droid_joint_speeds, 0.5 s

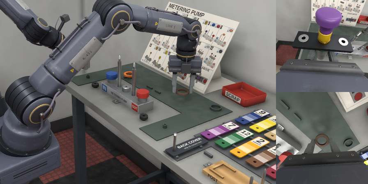R joints 1 43 -13 60 -11 75 -53, 588 -332 55, -1 0 -100, 71 -70 -1, 48. L joints -52 16 -5 132 82 -41 -64, 418 14 124, 81 -11 -57, -13 -99 0, 40. Torso joints 433. Base. Camera -420 -1111 620, 64 64 -42, 71 -70 3

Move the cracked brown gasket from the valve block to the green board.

[0.13, 0.14, 0.01, -0.06, 0.01, -0.11, -0.08, 0.43, 0.00, 0.00, 0.00, 0.00, 0.00, 0.00, 0.00, 0.74, 0.000, 0.000, 0.000, 0.000]
